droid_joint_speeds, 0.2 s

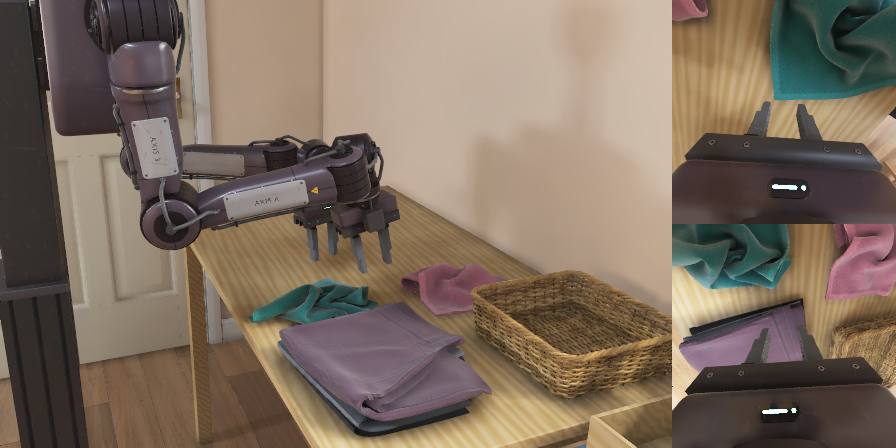R joints 3 -8 11 104 -67 -97 -35, 466 -188 143, 21 0 -98, 98 0 21, 40. L joints 7 -1 -32 87 24 -91 -69, 459 45 78, 7 0 -100, -97 -23 -7, 37. Torso joints 853. Base. Camera -56 -1254 623, 36 87 -33, 92 -38 1

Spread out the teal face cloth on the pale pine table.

[0.00, 0.00, 0.00, 0.00, 0.00, 0.00, 0.00, 0.64, 0.03, -0.18, 0.11, -0.35, 0.00, 0.17, 0.09, 0.66, 0.000, 0.000, 0.000, 0.00]
